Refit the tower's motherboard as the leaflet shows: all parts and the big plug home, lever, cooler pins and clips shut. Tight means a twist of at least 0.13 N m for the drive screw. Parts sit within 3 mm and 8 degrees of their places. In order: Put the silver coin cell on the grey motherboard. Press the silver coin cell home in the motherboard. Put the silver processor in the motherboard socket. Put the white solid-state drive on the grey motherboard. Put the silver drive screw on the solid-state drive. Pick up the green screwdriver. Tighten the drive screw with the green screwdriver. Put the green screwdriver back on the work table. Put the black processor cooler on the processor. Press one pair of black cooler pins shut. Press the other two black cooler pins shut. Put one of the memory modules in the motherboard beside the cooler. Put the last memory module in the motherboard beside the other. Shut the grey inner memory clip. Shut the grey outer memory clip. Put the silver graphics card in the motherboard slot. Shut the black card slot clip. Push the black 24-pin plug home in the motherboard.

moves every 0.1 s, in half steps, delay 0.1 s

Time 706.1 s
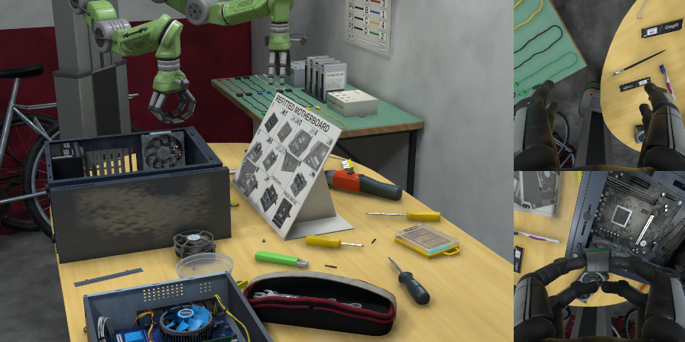C520 R439639742501600504419503442030t518475632i518522631m482510626r482490626e394587801 L522632848500600500480500402126t518574647i518426647m482426647r482574647e457580888

R450528421500526500500
R461534438498524500500
R479548459496522501500
R499566480494520503500
R516576497493518505500
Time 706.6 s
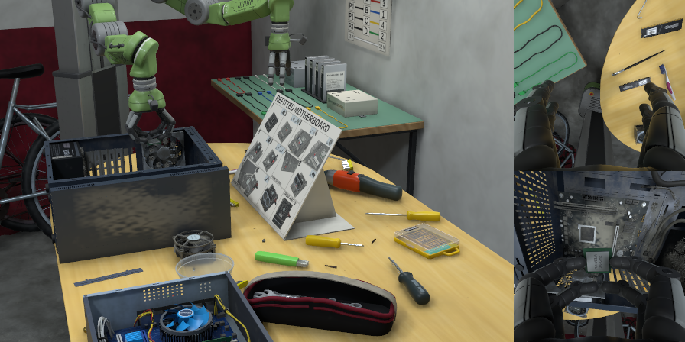C520 R428649722503600505407505463030t518475632i518522631m482510626r482490626e394588789 L522632848500600500480500402126t518574647i518426647m482426647r482574647e457580888

R526578512492512503500
R527572516492506501500
R521562515494504501500
R516550509
R514544508
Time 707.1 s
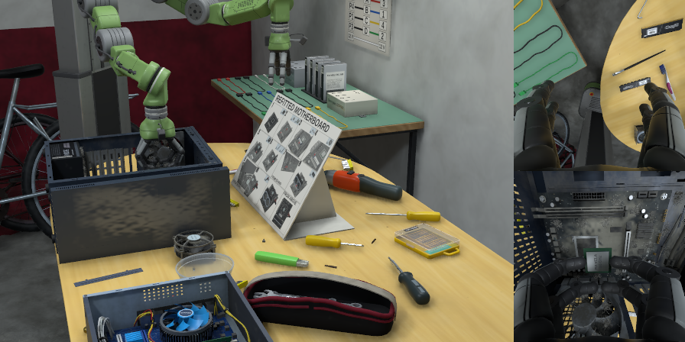C520 R433668723499600501404500473030t518475632i518522631m482510626r482490626e397592789 L522632848500600500480500402126t518574647i518426647m482426647r482574647e457580888

R513538506
R513532506
R516528507
R512528508
R507520505
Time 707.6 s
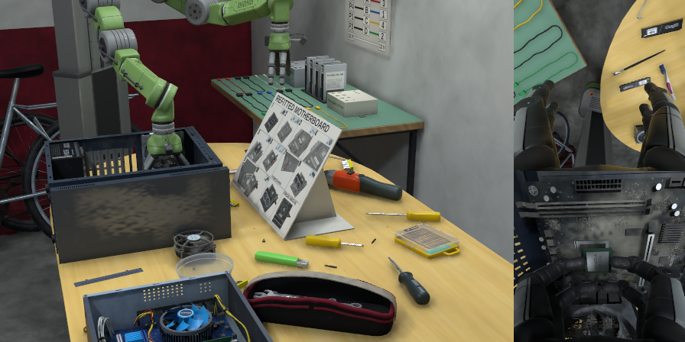C520 R437679724499600500404500473030t518475632i518522631m482510626r482490626e399593787 L522632848500600500480500402126t518574647i518426647m482426647r482574647e457580888

R503508504
hold
hold
hold
hold
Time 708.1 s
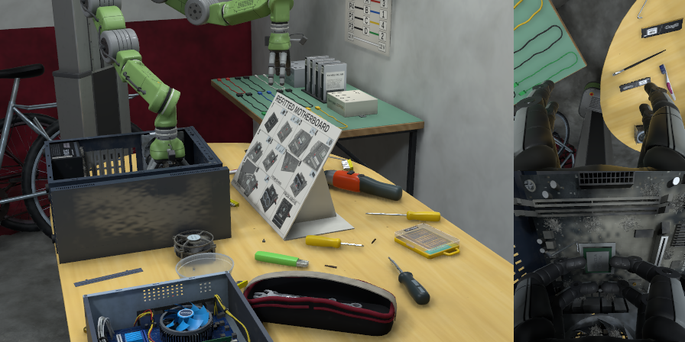C520 R438682725500600500404500473030t518475632i518522631m482510626r482490626e400593786 L522632848500600500480500402126t518574647i518426647m482426647r482574647e457580888

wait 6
R498496502
hold
hold
hold
hold
R500498502
R500500502
R500502502
hold
R498500502
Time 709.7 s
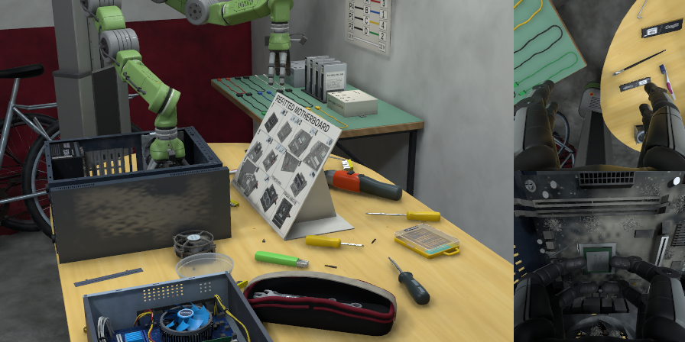C520 R439682725500600500404500473030t518475632i518522631m482510626r482490626e400592786 L522632848500600500480500402126t518574647i518426647m482426647r482574647e457580888

hold
hold
Rt500506497i500491497
Rt500502499i500497499
Rt500499500i500501500m500501500r500499500
Rt500498500m500502500r500498500
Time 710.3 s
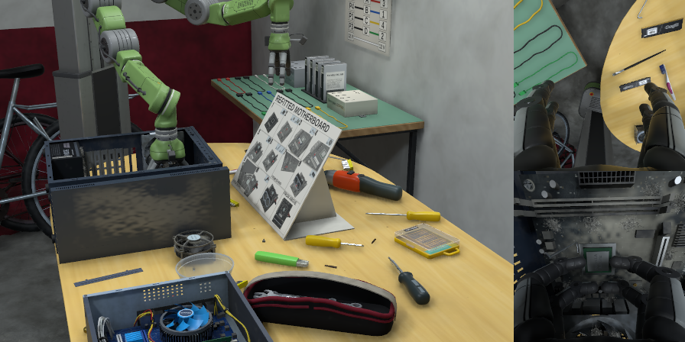C520 R438683725500600500404500473030t518476632i518522631m482510626r482490626e400593786 L522632848500600500480500402126t518574647i518426647m482426647r482574647e457580888

Rt500497500i500503500m500503500r500497500
Rt500497500i500503500m500503500r500497500
Rt500495500i500506500m500508501r500492501
Rm500512503r500488503
Rt500498500i500503499m500512503r500488503
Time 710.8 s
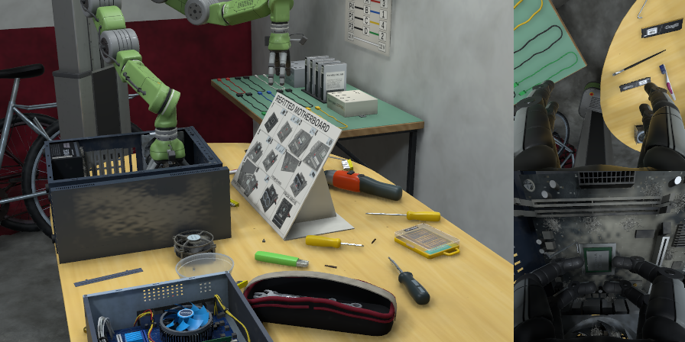C520 R438683725500600500404500473037t518472631i518525631m482514627r482486627e400593786 L522632848500600500480500402126t518574647i518426647m482426647r482574647e457580888

Rt500501500i500500499
R498494502t500503499m500505501r500495501
R492478501m500503501r500497501
R488464500
R492472499t500501500
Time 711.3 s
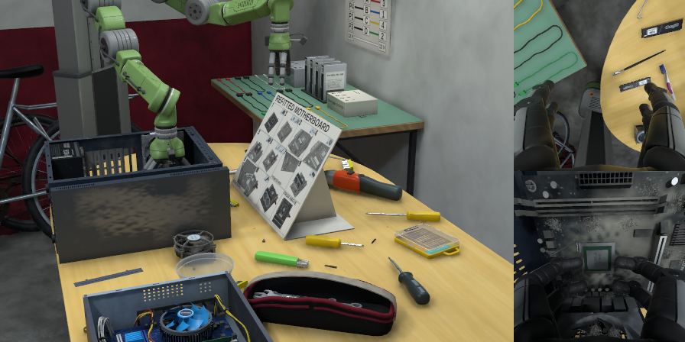C520 R438681725500600500404500473040t518472631i518528630m482526630r482474630e400593787 L522632848500600500480500402126t518574647i518426647m482426647r482574647e457580888

hold
hold
hold
hold
hold
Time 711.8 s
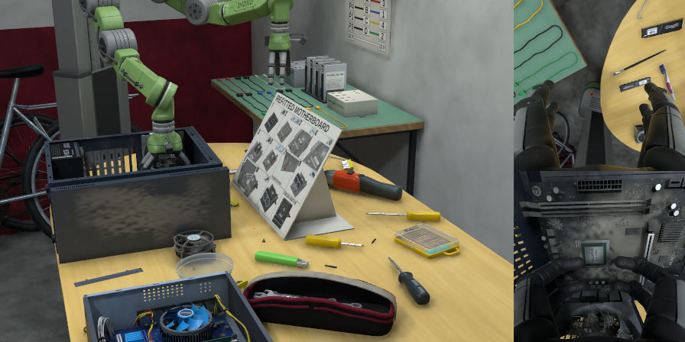C520 R437678724500600500404500473039t518473631i518528630m482527630r482473630e399593788 L522632848500600500480500402126t518574647i518426647m482426647r482574647e457580888

hold
R500500502t500506500i500495500m500495500r500505500
R502504502t500511500i500489500m500489500r500511500
R502504502t500511500i500488500m500488500r500512500
R502504502t500508500i500488500m500488500r500512500
R502506502t500505500i500495500m500495500r500505500
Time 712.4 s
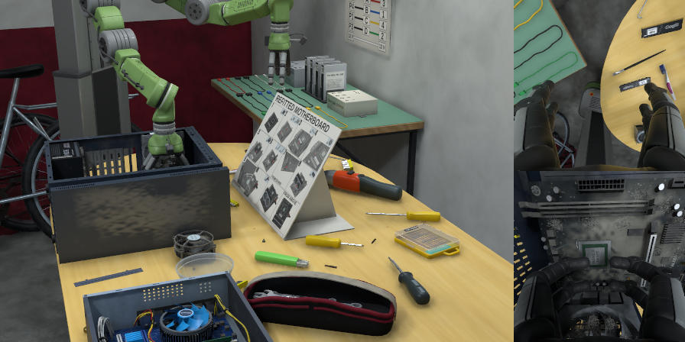C520 R437679724500600500404500473021t518482631i518519631m482519630r482481630e399593787 L522632848500600500480500402126t518574647i518426647m482426647r482574647e457580888

R503506504t500505500i500495500m500496500r500504500
R503504504t500497499i500497499m500497499r500503499
R500504502t500498500i500498500m500498500r500502500
R500506502t500499500m500499500r500501500
R498506502t500504499i500497498m500497498r500503498
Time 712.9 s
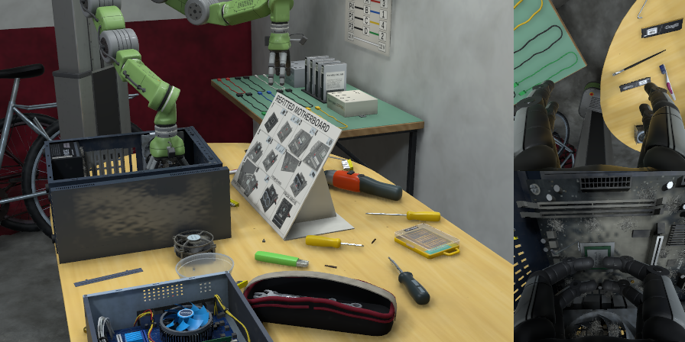C520 R438681724500600500404500473011t518485630i518511630m482511630r482489630e400592787 L522632848500600500480500402126t518574647i518426647m482426647r482574647e457580888

R498506500t500502500i500499500m500500501r500500501
R498504500t500501499i500498499m500498499r500502499
Rt500503499i500495498m500495498r500505498
Rt500501501i500501501m500501501r500499501
R501498504t500501501
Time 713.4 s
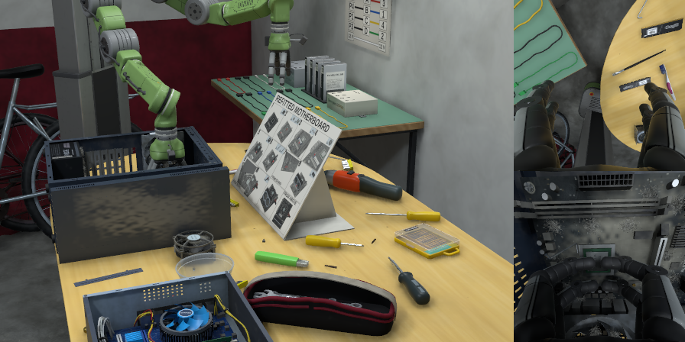C520 R438682724500600500404500473005t518488629i518509629m482509629r482491629e400592786 L522632848500600500480500402126t518574647i518426647m482426647r482574647e457580888

Rm500503502r500497502
R501500504
hold
R500498502
R500498502
R500494502
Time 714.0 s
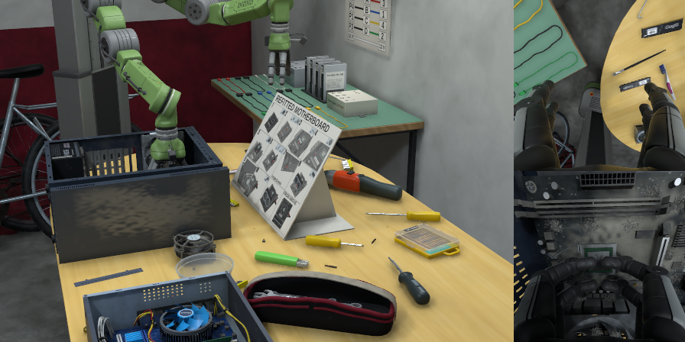C520 R439682724500600500404500473006t518489630i518511631m482510631r482490631e401592786 L522632848500600500480500402126t518574647i518426647m482426647r482574647e457580888

R498488502
R496478501
R496472501
R496478501
hold
